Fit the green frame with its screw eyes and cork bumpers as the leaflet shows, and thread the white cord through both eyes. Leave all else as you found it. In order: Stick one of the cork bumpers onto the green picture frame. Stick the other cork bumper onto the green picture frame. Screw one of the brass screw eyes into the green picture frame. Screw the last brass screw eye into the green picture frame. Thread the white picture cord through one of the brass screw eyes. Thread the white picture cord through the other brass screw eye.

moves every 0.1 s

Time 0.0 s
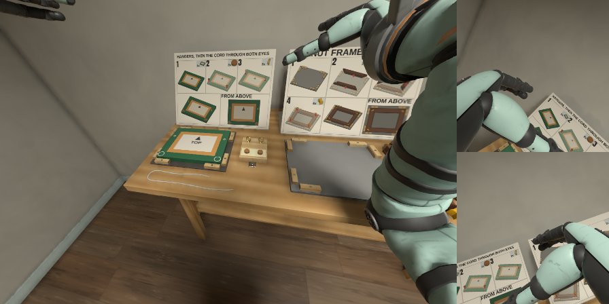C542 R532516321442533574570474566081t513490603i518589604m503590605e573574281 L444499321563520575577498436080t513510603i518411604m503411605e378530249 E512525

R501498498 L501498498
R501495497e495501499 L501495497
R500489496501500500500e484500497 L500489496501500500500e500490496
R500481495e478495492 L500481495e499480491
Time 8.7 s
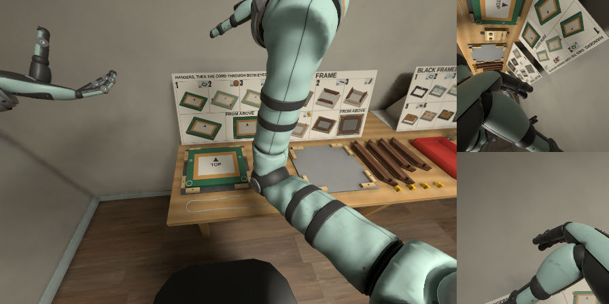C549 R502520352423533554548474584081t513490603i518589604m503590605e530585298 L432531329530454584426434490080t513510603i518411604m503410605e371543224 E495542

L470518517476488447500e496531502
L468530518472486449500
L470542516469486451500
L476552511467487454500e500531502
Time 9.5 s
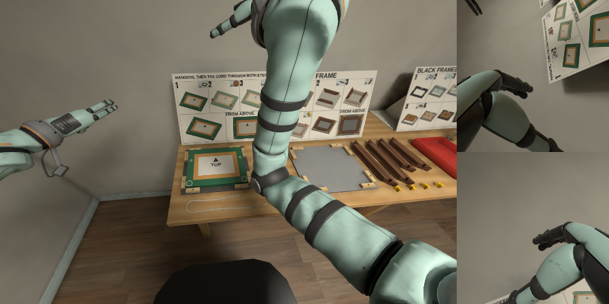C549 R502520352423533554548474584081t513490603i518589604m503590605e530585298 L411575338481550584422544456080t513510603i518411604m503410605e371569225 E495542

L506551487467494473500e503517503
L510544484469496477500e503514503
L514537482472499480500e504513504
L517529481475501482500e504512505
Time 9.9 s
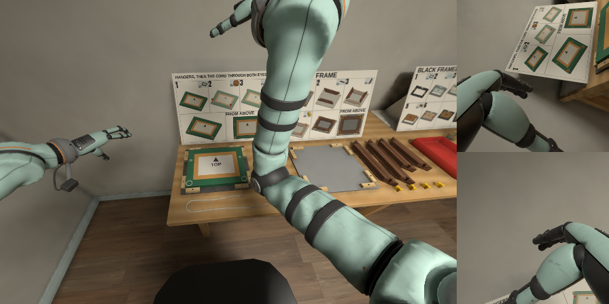C549 R502520352423533554548474584081t513490603i518589604m503590605e530585298 L415597331502586552442543431080t513510603i518411604m503410605e372577226 E495542

L518522480477502484500e503511504
L517517481481503486500e503510504
L515512484485504488500e503508503
L512507487488503491500e503506504
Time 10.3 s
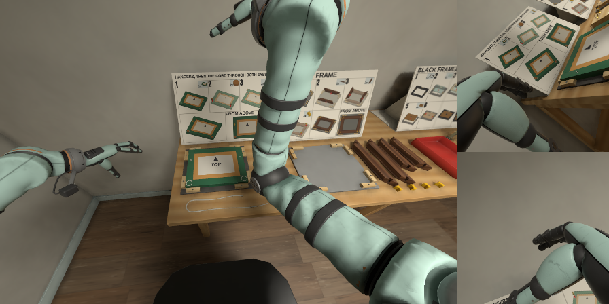C549 R502520352423533554548474584081t513490603i518589604m503590605e530585298 L423606322524594525448534422080t513510603i518411604m503410605e373581227 E495542

L510503490491502493500e502505503
L507502493494502496500e501504503
hold
hold
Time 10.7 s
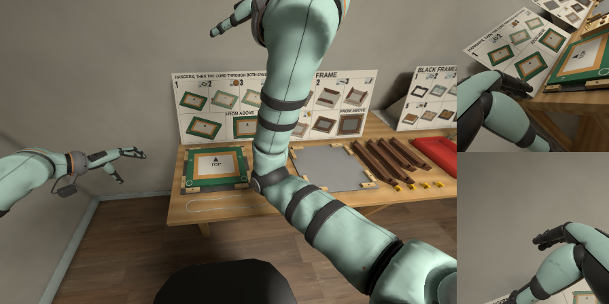C549 R502520352423533554548474584081t513490603i518589604m503590605e530585298 L426608319531594515448530420080t513510603i518411604m503410605e374582227 E495542

L501498499
L501498499500500499500
hold
R503502498500499499500 L501498499
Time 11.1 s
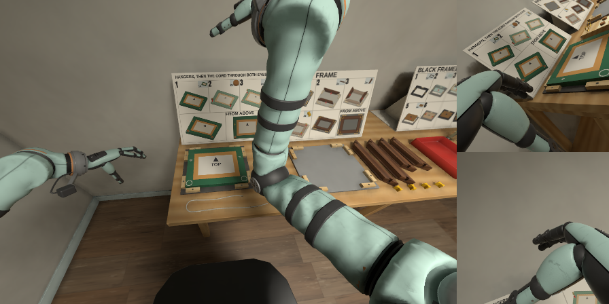C549 R502520352423533554548474584081t513490603i518589604m503590605e530585298 L426608319532594515448530420080t513510603i518411604m503410605e374582227 E495542

R505507497500498497500e510507501
R508515496501496494500e523512504
R512524495501493491500e535518505
R517533493500491488500e549522504
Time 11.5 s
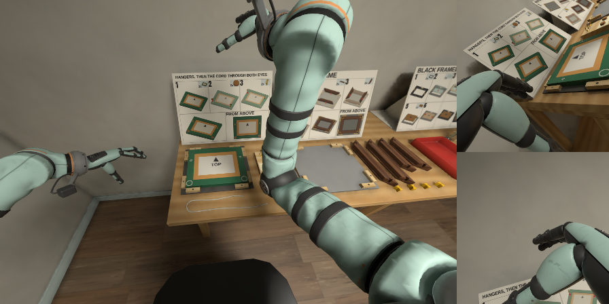C549 R504527351423539550540469586081t513490603i518589604m503590605e539591300 L426608319532594515448530420080t513510603i518411604m503410605e374582227 E495542

R520539492500489485500e563523502
R522543490500488484500e573521497
R524546489500488484500e568521489
R525547489500487484500
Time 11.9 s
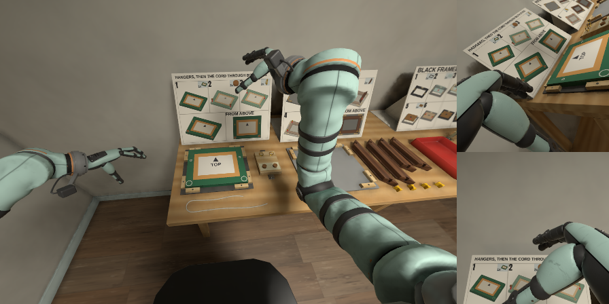C549 R513547347427556539518461590081t513490603i518589604m503590605e566601298 L426608319532594515448530420080t513510603i518411604m503410605e374582227 E495542

R525547489500487483500
R527546489500488483500
R529547488500488484500e534520468
R530548488500488484500e530519466
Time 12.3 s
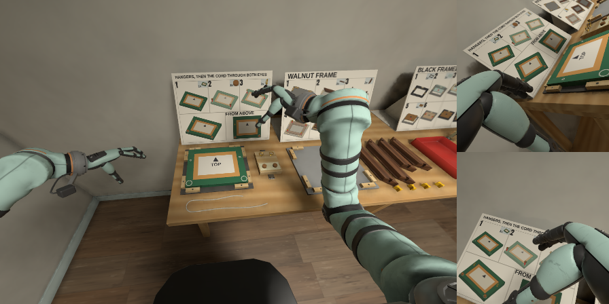C549 R525569342437573527492459591081t513490603i518589604m503590605e584611286 L426608319532594515448530420080t513510603i518411604m503410605e374582227 E495542

R531547489500488484500e529515465
R532547489500488483500e527512465
R534547489500488483500e524510465
R532543489500489485500e520508468
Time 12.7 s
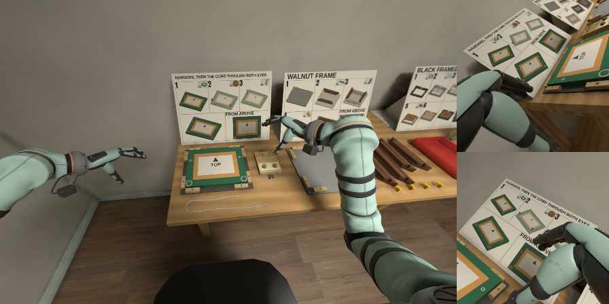C549 R539591337452586518466463586081t513490603i518589604m503590605e595617270 L426608320532594515448530420080t513510603i518411604m503410605e373583227 E495542

R529538491500491487500e516506473
R523529493500493490500e511503480
R516518495500495493500e507501488
R509509497500497495500
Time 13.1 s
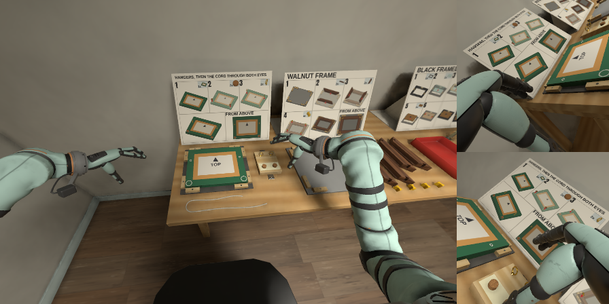C549 R549604334464592514451469581081t513490603i518589604m503590605e600619260 L426608320532594515448530420080t513510603i518411604m503410605e373582228 E495542

R504503499
hold
hold
hold
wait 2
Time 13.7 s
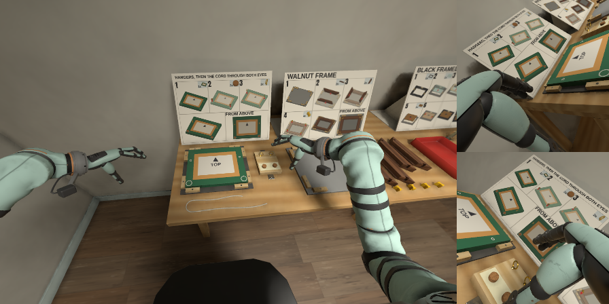C549 R550605334466593513450470581081t513490603i518589604m503590605e601619260 L426608320532594515448530420080t513510603i518411604m503410605e373582228 E495542

R501497498
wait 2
R500499499
Rm500498500
Ri498500500m500484499
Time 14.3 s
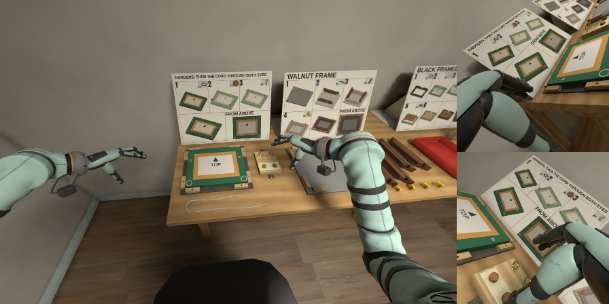C549 R550605334466593513450470581081t513490603i518589604m503589605e601619260 L426608320532594515448530420080t513510603i518411604m503410605e373582228 E495542

Ri496500500m500463488
Ri496500500m501453468
Ri497500500m502463463
Rm502482472
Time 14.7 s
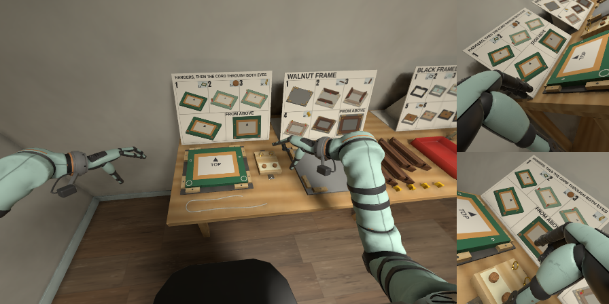C549 R550605334466593513450470581062t513490603i514589604m505539573e601619260 L426608320532594515448530420080t513510603i518411604m503410605e373582228 E495542

Rm501495487
Rm500498494
Rm500500495
R500500499500502501500t500506501i500495501
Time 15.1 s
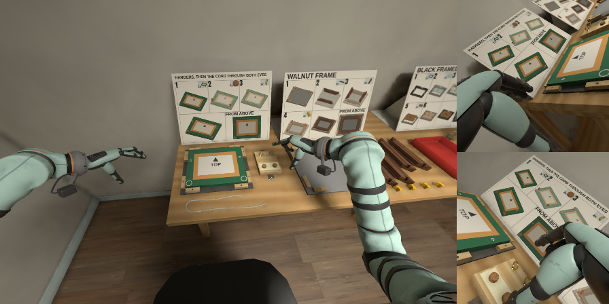C549 R550605334466593514450470581061t513490603i513589604m505536563e601619260 L426608320532594515448530420080t513510603i518411604m503410605e373582228 E495542

R500501499499504501500t500509500i499489498
R499504500497507501500t500512495i500488495
R498507501496511503500t500513488i500487487
R497511501495515504500t500512487i500490488
